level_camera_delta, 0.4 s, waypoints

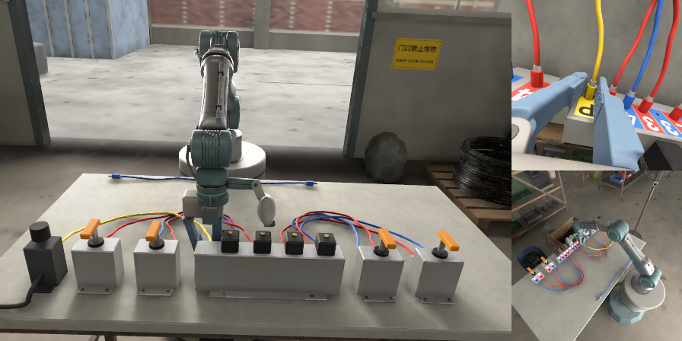R -75 520 713, 0 100 1, 100 0 0, 16. Base. Camera 1369, 2 40 91, 100 -4 0

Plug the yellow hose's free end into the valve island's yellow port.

R498482505500505499512 B500500500
